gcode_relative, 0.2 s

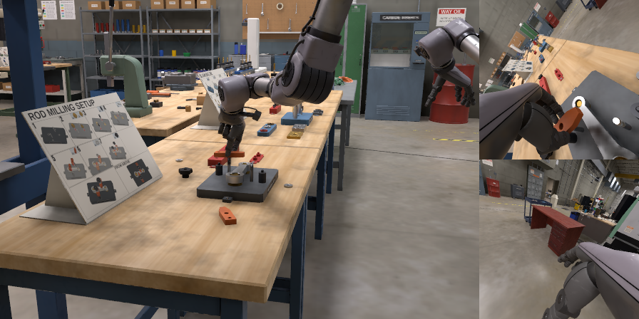R 419 -300 241, 34 -7 -94, -2 -100 7, 96, tips 15 -12 123, 26 105 124, 5 106 125, -16 106 122, -40 102 103. L 519 365 103, 13 22 -97, -87 50 0, 22, tips 14 -27 124, 22 -63 126, 5 -63 125, -12 -43 56, -28 -40 51. Base. Camera -838 726 440, 93 -27 -25, -28 -96 0

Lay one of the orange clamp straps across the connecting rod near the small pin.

T2 G91 G1 X0.0 Y0.0 Z0.0 A0.0 B0.0 C0.0 S6.8
